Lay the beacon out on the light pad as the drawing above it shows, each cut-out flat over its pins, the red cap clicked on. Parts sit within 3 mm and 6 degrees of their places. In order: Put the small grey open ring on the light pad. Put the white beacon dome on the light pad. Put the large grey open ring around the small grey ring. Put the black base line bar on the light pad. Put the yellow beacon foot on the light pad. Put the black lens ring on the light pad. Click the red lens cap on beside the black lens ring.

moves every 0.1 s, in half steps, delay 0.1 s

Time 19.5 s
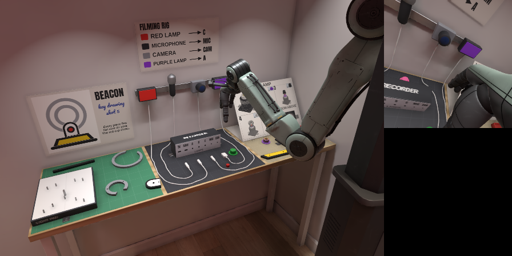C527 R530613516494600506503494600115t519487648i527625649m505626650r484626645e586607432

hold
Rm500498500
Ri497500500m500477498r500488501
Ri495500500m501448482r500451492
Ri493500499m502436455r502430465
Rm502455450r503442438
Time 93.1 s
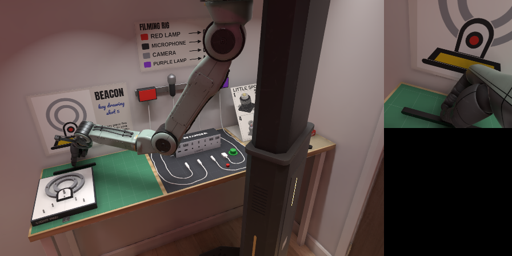C527 R352663500462592492474498597000t518546649i523561650m508552589r487549578e470613456

R500500500
R499504502
R498512506
R500516506
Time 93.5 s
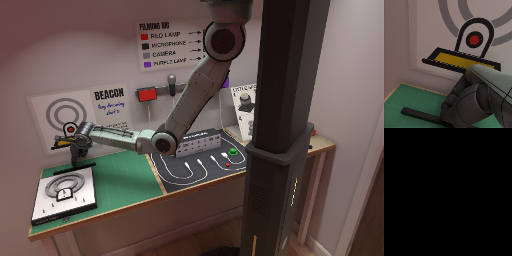C527 R352664500462592492474497597000t518546649i523561650m508552588r487549578e470613456

R501514503
R501514503t501505498i501500500
R499514504t501508497i502497498m500500498r500500498
R499512504t501510496i502494497m500500496r500500496
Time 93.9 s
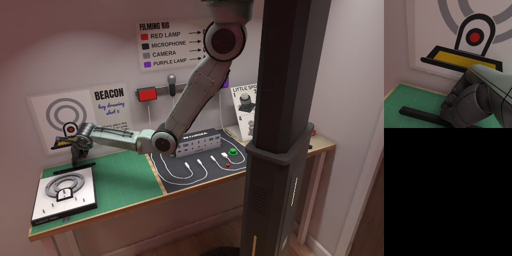C527 R352665501461592492474497597000t519548648i524561650m508552588r487549578e470613457

R498506506t501509496i501495497
R498498508t500503498i499503500m500500496r500500497
R498498508t500503499m500500496r500500497
R496498507r500501498
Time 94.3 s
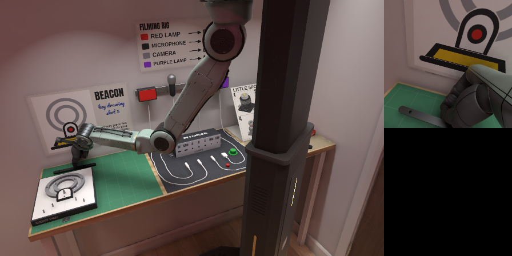C527 R352667503462592492474497597000t518546648i525560650m508552582r487549574e469612458

R495500509i500503500m500500499
R496496507i500503500m500500501
R499486504i500503500r500500501
R503480499i500503500
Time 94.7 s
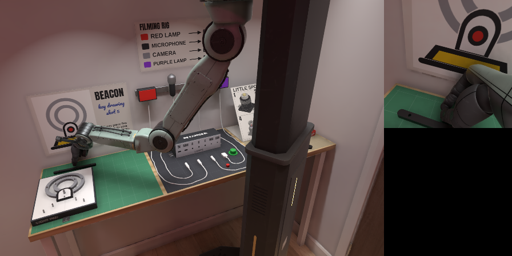C527 R351666504462592492474497597000t518546648i524560650m508552581r487550572e468612458

R504480493t500503498i500503500
R502486492i500503500
Ri500503500
Rm500500501
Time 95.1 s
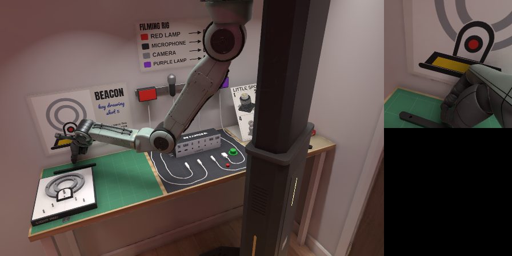C527 R351662503462592492474497597000t518546647i524560650m508552582r487550573e469612458

hold
hold
R503506490504502501500
R506512481508502502500
R507516479509502505500
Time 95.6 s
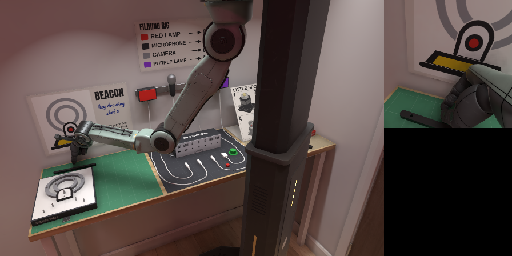C527 R352663502461592494475495597000t518546647i525560650m508552582r487550573e469612457

R506516483507502504500
R503516490504500501500
R501514498
R498512506t500505499i500501500
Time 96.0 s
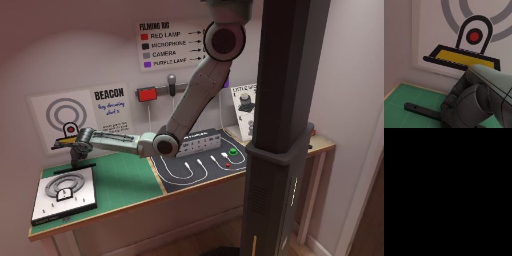C527 R352666499459591499475490596000t518546647i525560650m508552582r487550573e471614455

R497512510t501511497i501495497m500500499
R496512513t501514495i502492495m500501497r500501498
R498508514i502493496m500500496r500501497
R502484507r500501497
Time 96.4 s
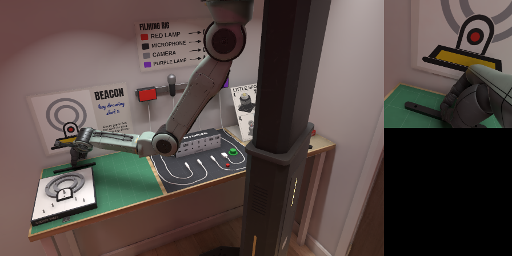C527 R352666501459591498475491596000t519549646i526560650m508553580r487550572e470613455

R507458498t500507497i499495497m500500497r500501497
R518448483t499498501i497503501m500500497r500501497
R530458472t499487501i497508501m500500511r500497510
R533474471t500488501i499506501m500500509r500497508
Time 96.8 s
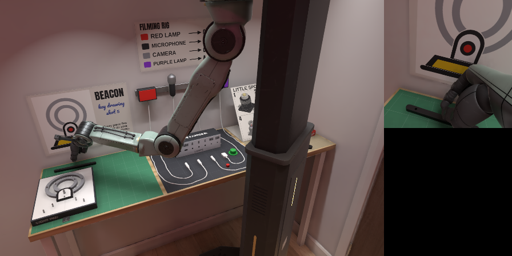C527 R356657498459591498476491597000t518547646i525565650m508552579r487550570e475616454

R529486476t501495500i500500499m500500506r500499505
R517494487t502508498i501490497m500500497r500501498
Rt502514497i501486495m500500496r500500497
Ri500489496m500500496r500500497
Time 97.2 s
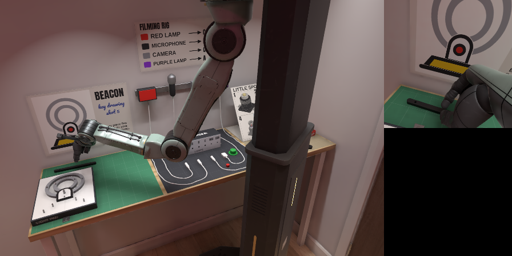C527 R360655495459591499475491596000t519547645i526561648m508552583r487549574e479618452

Rt500504499i499496498m500500496r500501497
Rt500496502i498504502m500500496r500501497
Rt500495502i499505502m500501497r500501497
Rm500501500r500501499
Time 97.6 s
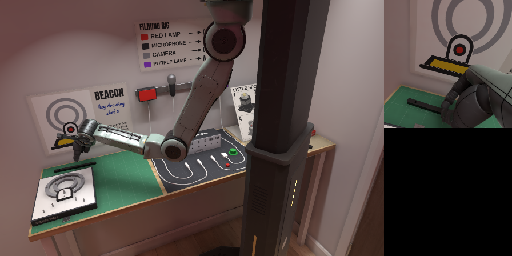C527 R360655495459591498475491596000t518544647i524564650m508553578r487550570e478618452

Rt501503499i500497499m500500503r500500501
Rt501510497i501489496m500500502r500500501
Rt502512496i502487495m500500499r500500499
Ri501491496m500501497r500501498
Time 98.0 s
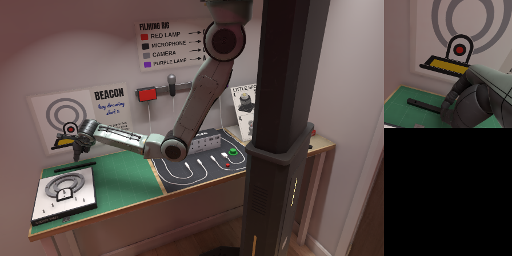C527 R360655495459591498475491596000t519547646i524561649m508553580r487550571e478618452

Rt501501500i500499500m500500497r500501497
Rt500496501i498504501m500501497
Rm500500501r500500501
Rm500499503r500499503
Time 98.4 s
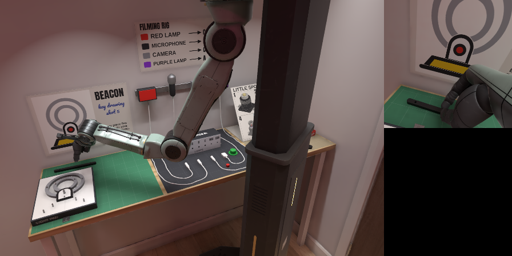C527 R360655495459591498475491596000t519545647i523563649m508554577r487551568e478618452

Rt501504499i501495498m500499504r500499504
Rt502511497i502489496m500500501r500499501
Rt502512497i502489496m500501498r500500499
Rt501507498i501494498m500500497r500501497
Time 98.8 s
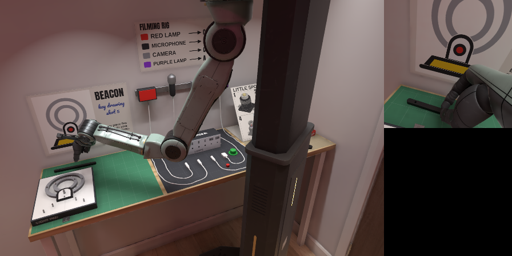C527 R360655495459591498475491596000t519547646i524561648m508553580r487550571e478618452

Rt500498501i499502501m500500497r500501497
Rt500497501i499503501m500500499r500501499
Rm500500502r500499502
Rt500497501i499503501
Rt500488503i498516504m500500503
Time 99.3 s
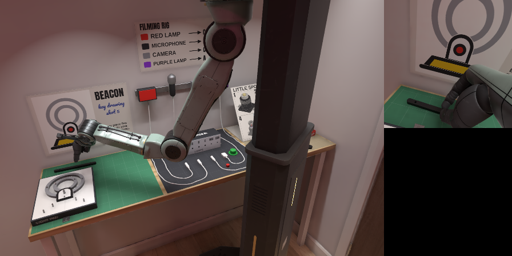C527 R360655495459591498475491596000t519545647i523563650m508553577r487551569e478618452

Rt500471504i497534504m500499505r500499503
Rt500455501i498550499m500499508r500499506
Rt500456497i499539496m500498506r500499507
Ri499527494m500500506r500499506
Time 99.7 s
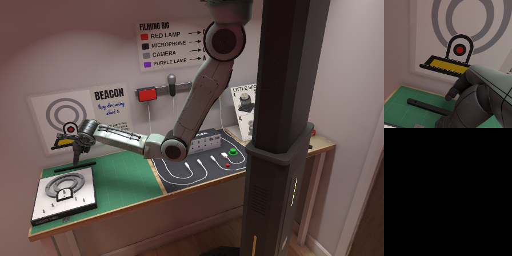C527 R360655495459591498475491596040t519516652i520599654m508552584r487549573e478618452

Rt500486497
Ri500505499r500500502
hold
hold
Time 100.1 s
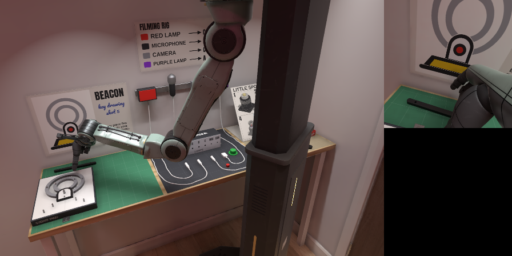C527 R360655495459591498475491596083t519487647i519625648m508552589r487548579e478618452

hold
Rt501503501i500497501
Rt501507501i500494501
Rt500510501i499491501
R499500502501500498500t500510500i500491500
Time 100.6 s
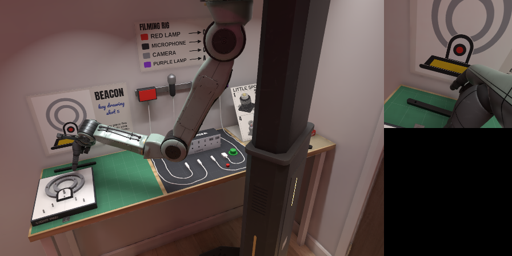C527 R360655495459591498475491596078t520490648i520621650m508552590r487549580e478618452

Rt500510500i500491500
R499500502499500497500t500510500i500490500
R499502502t500511500i500490500
Rt500510497i500489494
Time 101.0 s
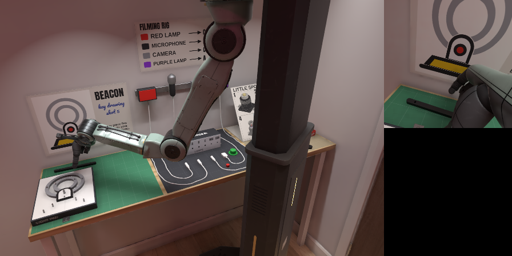C527 R359655495461592498475491597055t520505649i520607650m508552590r487549580e477617453

R499500502499500497500t500510490i500490488
R499500504t502511483i502491484
R499500504499500497500t502508484i502492487
R499500504499500496500t501508490i502491493
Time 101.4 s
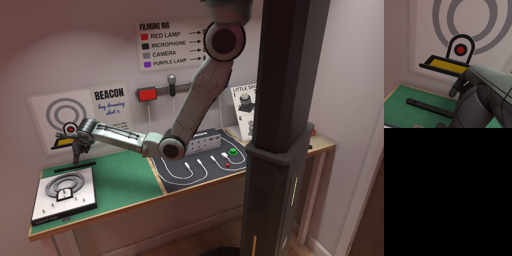C527 R359655496462592498475492597035t521518639i520593638m508552590r487549580e477617453

R498500506t500508496i501490497
R498502506499500496500t500510499i501490500
R498504508i501495500
R495504509497498495500i501495500
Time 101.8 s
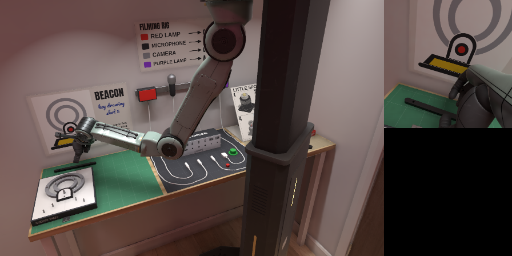C527 R359656497464593497475494597019t522529629i523581631m508552590r487549580e475616454

R497506510498498493500t500505500i500496500
R496504511498500493500t500497499i500498499
R497508510t501500498i501495498m500500498r500500498
R495510509499500496500t501500500i500499500m500501500r500499500
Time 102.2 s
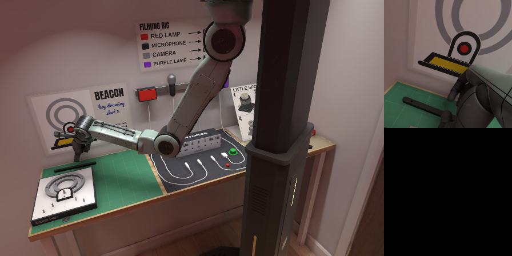C527 R358657499469595495474496597012t522533628i524576630m508552589r487549580e471614455

R498516508t500503501m500500501r500500501
R498520508t500504501r500500501
R498526506t500502499i501498499m499500500
R496522507t500504498i501495498m500500497r500500497
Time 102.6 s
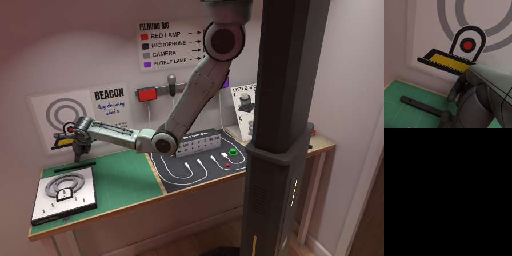C527 R358661501471596495474497597008t523536629i524575630m508552590r487548580e470613456

R498522506t500501500i500501500m500501500r500500499
R498520506498500499500m500500501r500500501
R501516504i499503501
R499514504
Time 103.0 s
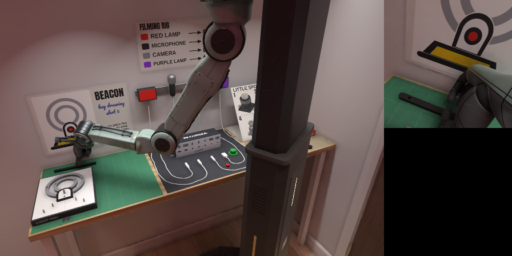C527 R357666502471596494474498597007t523538628i524575630m508553589r487548579e469613457

R499512504
R499510504
hold
R500502500
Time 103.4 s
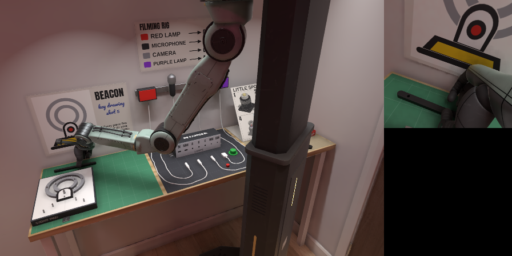C527 R357668503471596494474498597007t523538629i524575630m508552590r487548580e469612457

hold
hold
R494510498
R489520496
R490522497
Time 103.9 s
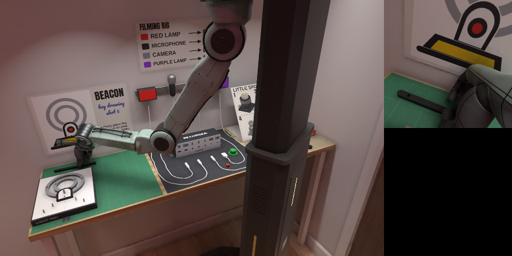C527 R356670502471596494474498596007t523538629i524575630m508552590r487548580e468612457

R496520499
R502512501
R502502501
hold
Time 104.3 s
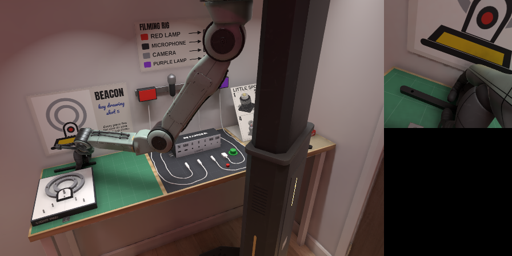C527 R355674502471596494474498597007t523538629i524575630m508552590r487548580e467611457

Rt500502500i500499500
Rt500505500i501496500
Ri501495500
hold
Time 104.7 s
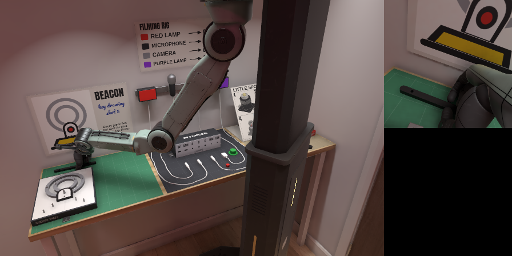C527 R355674502471596494474498597003t523541629i524573630m508552590r487548580e467611457

Rt500499500
Rt500500499i500499499m500500499r500500499
Rt500502498i500497498m500500497r500500497
Rt500505498i500496498m500500496r500500496
Rm500500496r500500496
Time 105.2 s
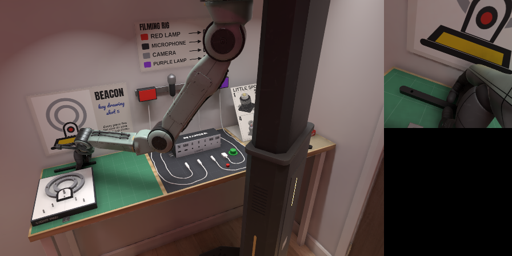C527 R355674502471596494474498597001t523541628i524571630m508552588r487548579e467611457

R500494500t501505498i501495498m500500496r500500497
R500490500m500500496r500500497
R500484500i501495498m500500496r500500497
R500480500m500500496r500501497
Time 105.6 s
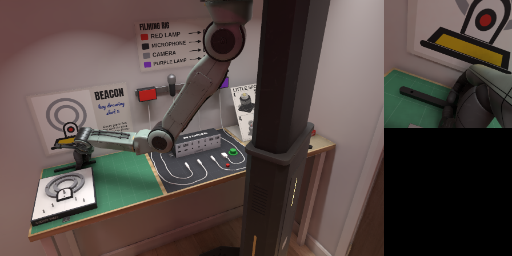C527 R355673502471596494474498597000t523542628i524570630m508553583r487548574e467611457

R500478500t500505498m500500496r500501497
R500476500
R502484501i501495498m500501497r500501497
R500494500
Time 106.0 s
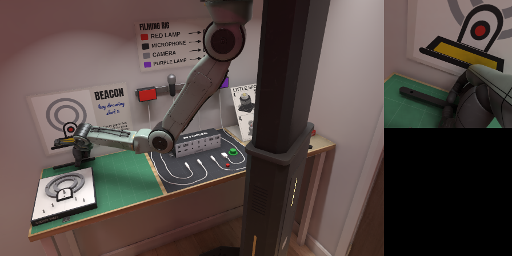C527 R355668502471596494474498597000t522542628i524570630m508553578r487549570e467611457

hold
Rr500502499
R501498498
R505482485503500503500
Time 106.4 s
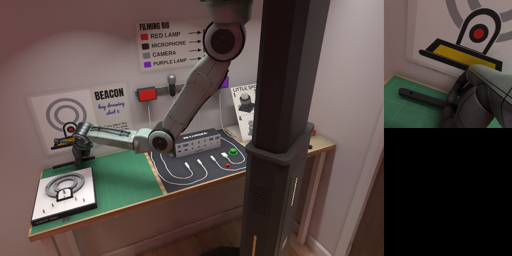C527 R355667502471596494474498597000t522542628i525570630m508554576r487551568e467611457

R510464468506500506500
R520460439510502509500
R528464414511502512500
R530472400509502511500
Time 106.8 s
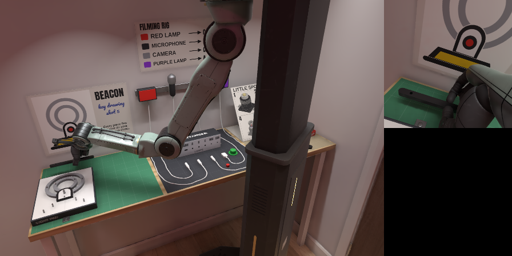C527 R358660492466594500475491596000t522542628i525570630m508554576r487552568e473615453

R531476398507502511500
R531482398
R531486398501500503500
R529490396
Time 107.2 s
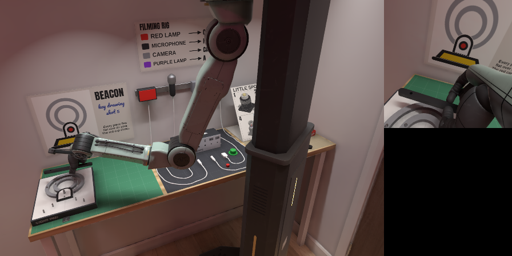C527 R365655470459591505477485596000t522542628i525570630m508554576r487552568e484620444

R527492395496498499500
R527498395495498496500
R525506397494498494500
R523516402493498489500
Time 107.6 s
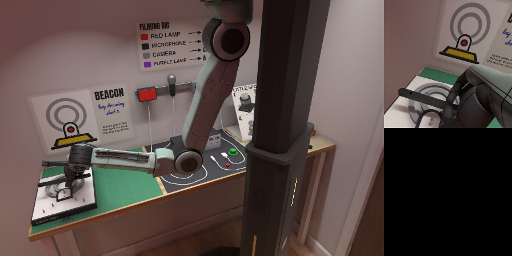C527 R372653447460592503476487596000t522542628i525570630m508554576r487552568e488622438

R520524412491498489500
R514532435492498491500
R508536461
R504522482
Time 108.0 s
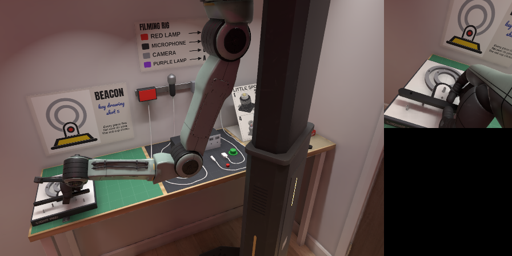C527 R376659431466594498475493596000t522542628i525570630m508554576r487552568e487621433

hold
R500500500
hold
hold
R500504500498500499500
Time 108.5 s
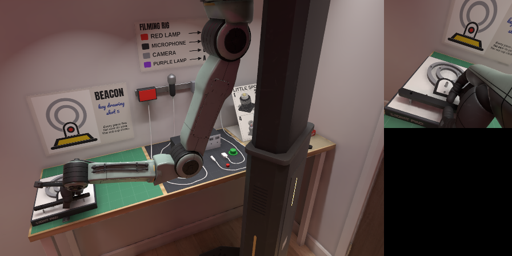C527 R376661429466594498474493596000t522542628i525570630m508554576r487552568e487621432

R500506500
R500508500
R500508500
R500510500
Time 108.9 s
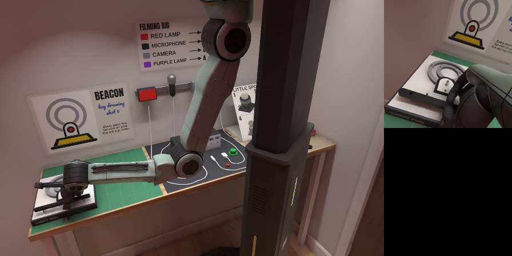C527 R376663429466594497474494596000t522542628i525570630m508554576r487552568e487621432

R500510500
R500508500
R500506500
R500504500
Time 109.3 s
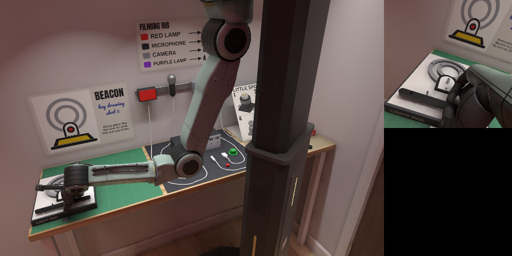C527 R376665429466594497474494597000t522542628i525570630m508554576r487552568e487621432

hold
hold
R500506500
R500510500t501504499
Rt500501500i500498500
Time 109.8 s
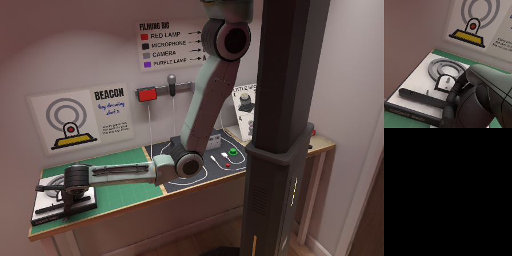C527 R376666429466594497474494597000t522542628i525570630m508554576r487552568e487621432

Rt500499500i500501500
hold
Rt500499499i500501499
Rt500499500i500501500
